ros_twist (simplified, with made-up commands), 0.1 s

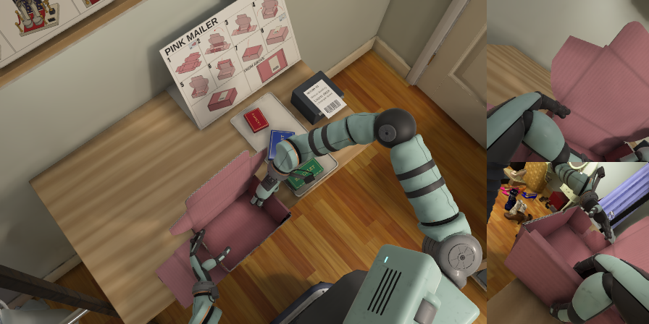R 495 -54 887, 0 0 -100, -2 100 0, 29, tips 12 19 104, 18 60 105, 4 61 105. L 479 145 944, 27 -95 -13, -95 -29 10, 72, tips 13 4 104, 17 -81 107, 7 -82 106. Base. Camera 217 257 2222, 28 -23 -93, -64 -77 0

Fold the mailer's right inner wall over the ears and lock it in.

right_twist: {linear: {x: 0.000, y: 0.000, z: 0.000}, angular: {x: 0.00, y: 0.00, z: 0.00}}
right_gripper: {position: 0.028}
right_thumb: {thumb_x: 0.000, thumb_y: 0.000, thumb_z: 0.000}
right_index: {index_x: 0.000, index_y: 0.000, index_z: 0.000}
right_middle: {middle_x: 0.000, middle_y: 0.000, middle_z: 0.000}
left_twist: {linear: {x: -0.010, y: 0.002, z: -0.018}, angular: {x: 0.04, y: -0.39, z: 0.01}}
left_gripper: {position: 0.072}
left_thumb: {thumb_x: 0.000, thumb_y: 0.000, thumb_z: 0.000}
left_index: {index_x: 0.000, index_y: 0.000, index_z: 0.000}
left_middle: {middle_x: 0.011, middle_y: 0.002, middle_z: -0.010}
cmd_vel: {linear: {x: 0.000, y: 0.000}, angular: {z: 0.00}}
